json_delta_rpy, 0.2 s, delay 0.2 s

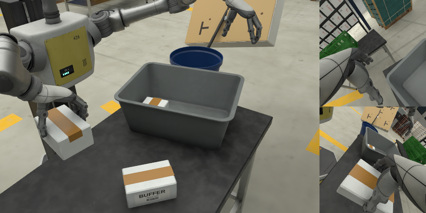R 513 -352 1000, 0 -1 -100, 19 98 -1, 94, tips 9 -12 131, 25 98 135, 7 99 135, -11 99 131. L 766 297 1097, 0 0 -100, -100 -1 0, 104, tips 9 10 133, 25 -112 135, 6 -113 135, -11 -113 131. Camera 1107 -702 1474, -48 67 -56, 82 57 -3

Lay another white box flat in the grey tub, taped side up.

{"right": {"position": {"x": 10.8, "y": 47.3, "z": 6.8}, "rotation": {"roll": 0.1, "pitch": 0.0, "yaw": -6.6}, "grip": 0.76}}
